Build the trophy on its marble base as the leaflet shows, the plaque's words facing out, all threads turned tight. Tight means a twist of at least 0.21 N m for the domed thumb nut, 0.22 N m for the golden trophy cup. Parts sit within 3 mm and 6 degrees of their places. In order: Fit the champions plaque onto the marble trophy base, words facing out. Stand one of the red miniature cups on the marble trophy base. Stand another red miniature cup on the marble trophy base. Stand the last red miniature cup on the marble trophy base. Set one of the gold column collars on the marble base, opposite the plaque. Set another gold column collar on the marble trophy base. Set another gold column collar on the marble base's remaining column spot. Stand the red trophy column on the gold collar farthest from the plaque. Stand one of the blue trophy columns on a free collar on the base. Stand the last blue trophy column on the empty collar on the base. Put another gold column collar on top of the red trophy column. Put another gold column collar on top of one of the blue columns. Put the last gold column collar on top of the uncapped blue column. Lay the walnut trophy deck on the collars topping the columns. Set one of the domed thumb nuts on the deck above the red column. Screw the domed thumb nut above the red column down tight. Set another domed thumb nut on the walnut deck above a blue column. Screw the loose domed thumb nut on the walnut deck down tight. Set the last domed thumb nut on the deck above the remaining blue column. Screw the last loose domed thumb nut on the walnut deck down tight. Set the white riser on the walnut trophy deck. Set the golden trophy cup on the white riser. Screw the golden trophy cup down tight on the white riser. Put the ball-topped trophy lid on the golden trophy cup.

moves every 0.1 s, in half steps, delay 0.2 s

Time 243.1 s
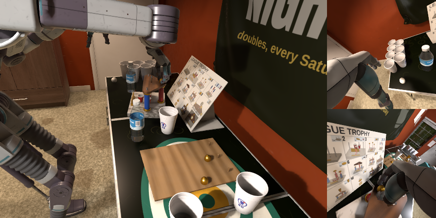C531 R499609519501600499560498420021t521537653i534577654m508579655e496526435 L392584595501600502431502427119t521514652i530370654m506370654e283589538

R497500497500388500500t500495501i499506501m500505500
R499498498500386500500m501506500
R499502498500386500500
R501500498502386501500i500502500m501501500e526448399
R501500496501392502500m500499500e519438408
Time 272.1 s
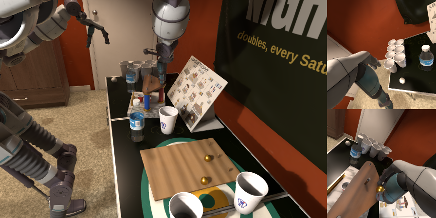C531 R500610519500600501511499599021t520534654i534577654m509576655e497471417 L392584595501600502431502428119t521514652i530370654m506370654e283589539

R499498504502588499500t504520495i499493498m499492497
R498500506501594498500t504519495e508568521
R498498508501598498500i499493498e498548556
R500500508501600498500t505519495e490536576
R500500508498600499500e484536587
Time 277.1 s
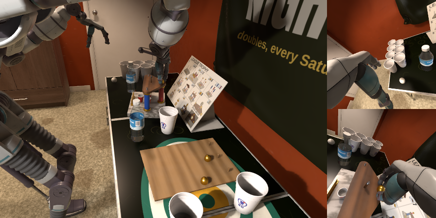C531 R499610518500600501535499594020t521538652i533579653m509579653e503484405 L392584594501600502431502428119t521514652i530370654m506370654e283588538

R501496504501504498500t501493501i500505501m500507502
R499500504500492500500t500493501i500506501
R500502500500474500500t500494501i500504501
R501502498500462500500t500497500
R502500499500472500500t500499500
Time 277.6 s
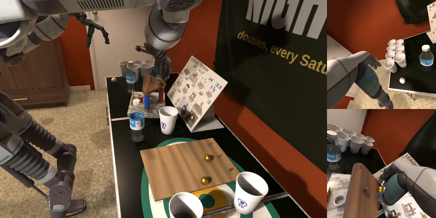C531 R499610519500600501545499589031t521533653i533584654m509584654e506494398 L392584595501600502431502427119t521514652i530370654m506370654e283588538

R500500500500488500500
Rt500501500
hold
hold
hold
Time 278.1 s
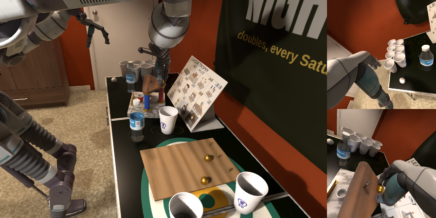C531 R500610518501600501530499595033t521531653i533585655m509585654e505489400 L392584595501600502431502427119t521514652i530370654m506370654e283588538

R501500498
hold
R501500498
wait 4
R499500502t500501500i500497500m500498500
Rt500505500i500494500m500495500
Rt500508500i500491500m500492500
Rt500511500i500489500m500490500
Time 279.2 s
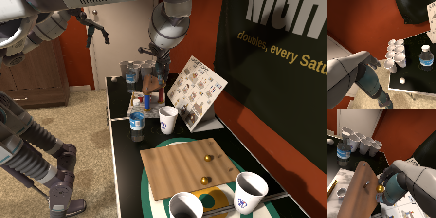C531 R500610518500600501530499595032t521532653i533585655m509584654e505489400 L392584595501600502431502427119t521514652i530370654m506370654e283588538

Rt500504500i500494500m500495500
Rt500501500i500498500m500499500
Rt501512496i499493497m500495497
Rt502524492i498487495m499490495
Rt504533487i497483493m499486493
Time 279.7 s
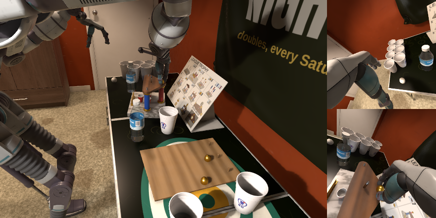C531 R500610518500600501530499595020t521536654i534576656m509577655e505489400 L392584595501600502431502427119t521514652i530370654m506370654e283588538

Rt504531488i497484494
Rt504531489i497483494
hold
hold
R499500502500534500500e507538490
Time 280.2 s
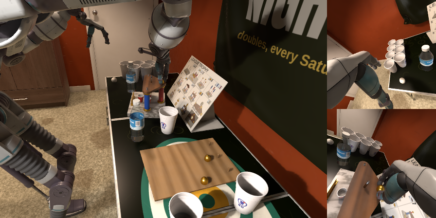C531 R500610518500600501530499595015t521539653i534575655m508574653e505489400 L392584595501600502431502427119t521514652i530370654m506370654e283588538

R499500502500568500500
R499500502500590500500e507572511
R499500502500602500500e498556548
R499500504500612500500e491548579
R501500504499616498500e486548596
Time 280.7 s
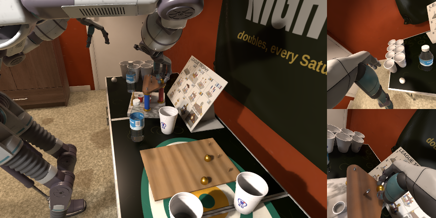C531 R500610518500600501571499570015t520539653i534575655m508574653e507500399 L392583594501600502431502427119t521514652i530370654m506370654e283589538

R501500504499600498500
R501498502499556498500
R501498502t508531488m500488495
hold
hold
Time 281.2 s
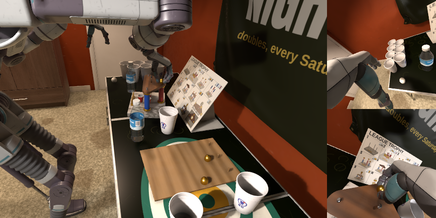C531 R499610518501600500600499502015t518539653i534574655m508574653e504511416 L392584595501600502431502427119t521514652i530370654m506370654e283589538

R501498502500532500500e491508529
R499498502500558500500
R499500502500546500500
hold
R500498500500504500500
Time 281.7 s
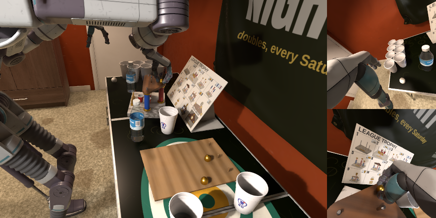C531 R499610518501600500597499477015t519539653i535574655m509575654e502514421 L392584595501600502431502427119t521514652i530370654m506370654e283588538

Rt509531488i496483493
Rt508526491i496485494m499490496
hold
Rt508529489i496483493m499489495
R502500501500520500500t507531488i497482493m500489495e495506517
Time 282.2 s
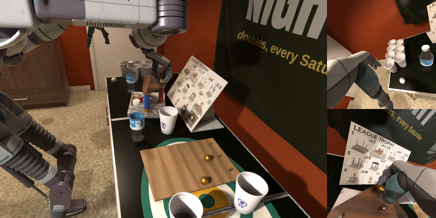C531 R499610518502600500596498473015t521539653i534575655m508574653e502515423 L392584595501600502431502427119t521514652i530370654m506370654e283589538

R502500501500558500500
R501498502500586500500m500490496e476550551
R501498502500596500500e472584546
R502500501500576500500
R502500499498540499500
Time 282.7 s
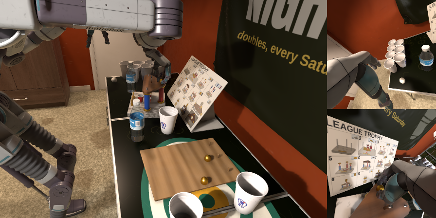C531 R499610518501600499576499435015t522539653i534575655m508574654e499521429 L392584595501600502431502427119t521514652i530370654m506370654e283589538

hold
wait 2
Rt503516496i498490497m500494498
Rt499500500i500499500m500499500
Rt500499500i500501500m500501500
hold
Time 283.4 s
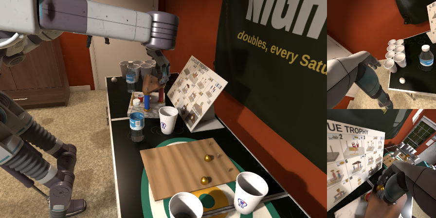C531 R499610518501600498557498418015t522539653i535575655m508574654e496531434 L392584595501600502431502427119t521514652i530370654m506370654e283589538

Rt501501500i500501500m500502500
Rt501500500i500502500m500502500
Rt501497499i500506500m500506500
Rt500493499i499509499m500511500
Rt500492499m501509500
Rt499496500i499504500
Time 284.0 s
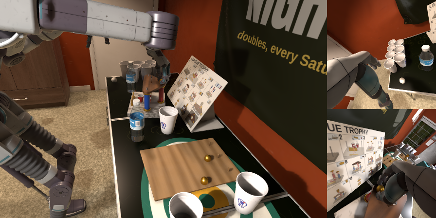C531 R499610518501600498557498418024t522534653i535580655m508579654e496531434 L392584595501600502431502427119t521514652i530370654m506370654e283589538

Rt500500501
hold
R499500502502478501500
R498500501502440501500
R496500499500410500500t499500500
R497500497500400500500e529442438
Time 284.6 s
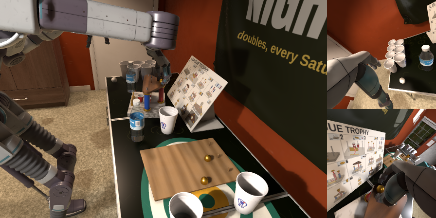C531 R499610518501600499561499421035t522530653i534586655m509586654e496530433 L392584595501600502431502427119t521514652i530370654m506370654e283589538

R497500495500398500500
R499500496500398500500e528440421
R499500496502398501500
R499500496502398501500e519452408
R499500496502400501500t500499500
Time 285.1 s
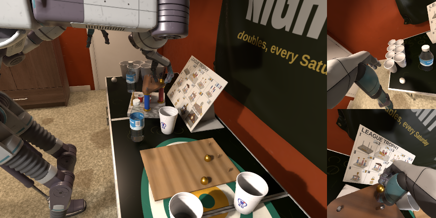C531 R499610518502600499600498495034t522531653i534586655m509586654e503516417 L392584595501600502431502427119t521514652i530370654m506370654e283589538

R501500496501400502500e511458416
R501502496501400502500e507454429
R501500496501400502500e501436454
R503500497503414503500
R504500499503444503500e493442508
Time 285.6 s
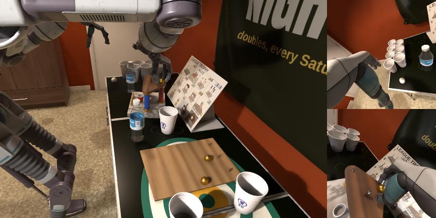C531 R499610518502600500565499576035t522531653i534586655m509586654e507504397 L392584594501600502431502427119t521514652i530370654m506370654e283589538

R504500501501466502500t499499500
R502500501501474502500
R500500500501474502500t499500500
R500500500500474500500
R501500502500474500500
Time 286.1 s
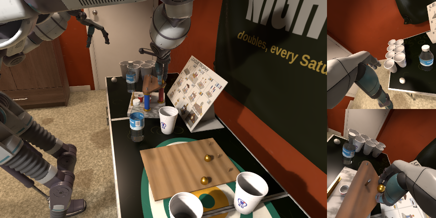C531 R499610517500600501520499598035t522530653i534586655m509586654e505489399 L392584595501600502431502427119t521514652i530370654m506370654e283589538

R499502504500474500500
R504500501500482500500
hold
hold
hold
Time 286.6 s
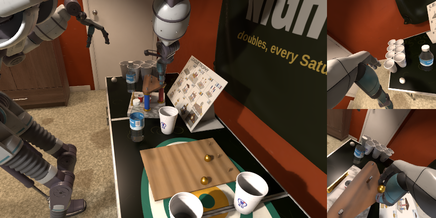C531 R499610518500600502498498600035t521530653i534586655m509586654e496469419 L392584595501600502431502427119t521514652i530370654m506370654e283589538

hold
hold
hold
R497500503
hold
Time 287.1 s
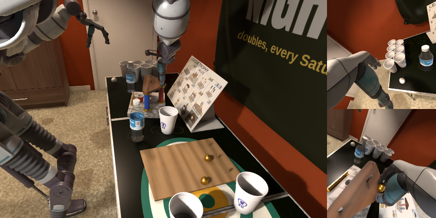C531 R499610517500600502498498600035t521530653i534586655m509586654e495467421 L392584594501600502431502427119t521514652i530370654m506370654e283589538

R500500500
hold
hold
R499500502
R501500504t500502500i500498500m500499501
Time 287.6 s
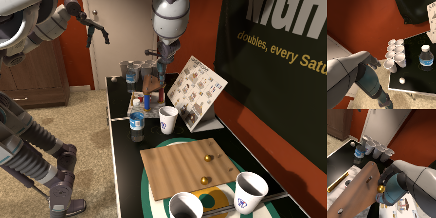C531 R499610518500600502498498600035t521530653i534586655m509586654e495467421 L392584595501600502431502427119t521514652i530370654m506370654e283589538

Rt500505500i500494500m500496501
Rt500509500i500491500m500492500
Rt500511500i500489500m500490500
Rt500510500i500494500m500489500
Rt500498500i500494500m500495500
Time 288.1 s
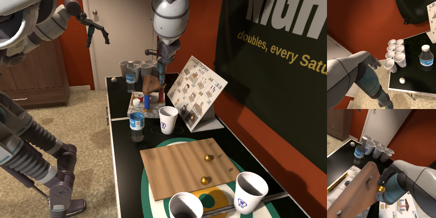C531 R499610518500600501498499600024t521536653i534579655m509581655e494467422 L392584595501600502431502427119t521514652i530370654m506370654e283589538

Rt501507498i499496499m499497498
Rt502520493i498491496m499492495
Rt503532488i498487494m499488493
Rt503533487i498486494m499486493
Rt503532488i498485495
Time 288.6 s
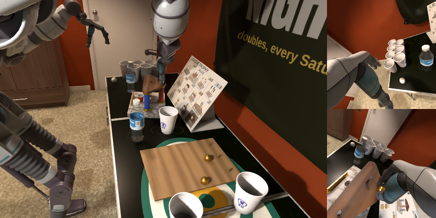C531 R499610518500600501498499600017t522538653i533574655m509577654e494467422 L392584595501600502431502427119t521514652i530370654m506370654e283589538

hold
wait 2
R497500503500510500500e535548439
R497500503500522500500e560600382
R500500500502526501500
R500498500502528501500
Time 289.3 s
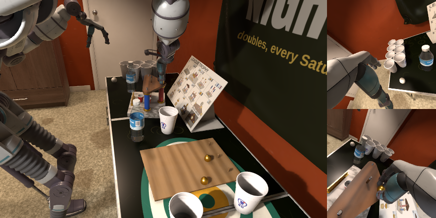C531 R499610518500600501500499600016t521538653i534573654m508576654e497470418 L392584595501600502431502427119t521514652i530370654m506370654e283589538

R499498502500528500500
R499498502501528498500
R499498502501520498500
R500498500
hold
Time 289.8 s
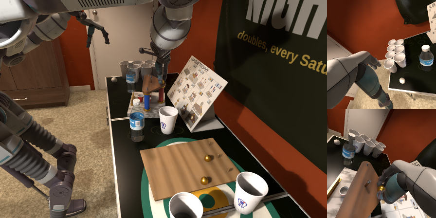C531 R499610518500600501525499597015t520539653i534573654m508577654e506494397 L392584595501600502431502427119t521514652i530370654m506370654e283589538

hold
R498500501500536500500
R498500501500574500500e507580492
R498498501502592501500
R498498501501590498500e497554545
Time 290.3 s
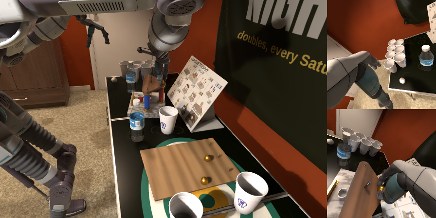C531 R499610518501600501537499593015t520539653i534572654m508577654e507499394 L392584595501600502431502427119t521514652i530370654m506370654e283588538

R496498501501562498500
R496498501499526498500
Rt507531489m500483493
hold
R496498499500504500500
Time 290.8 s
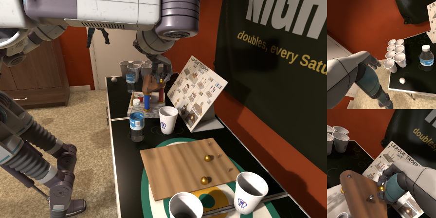C531 R499610519501600501583498555015t519540653i534573654m508578654e507512400 L392584595501600502431502427119t521514652i530370654m506370654e283589538

R496498501500536500500e497510532
R497498503499572502500
R497500503498592501500e483538585
R495500503498592499500
R495498503498562499500
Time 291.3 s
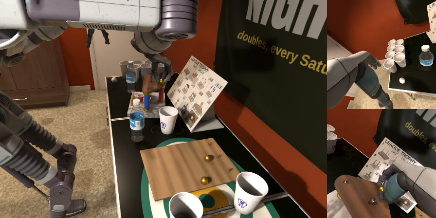C531 R499610519501600502594499533015t520540653i535573654m510579655e506516406 L392584594501600502431502427119t521514652i530370654m506370654e283589538

R494498500498526499500
Rt508529489i496486494m498481492
hold
R494498500499504502500e500494508
R496498501499534502500e490512533
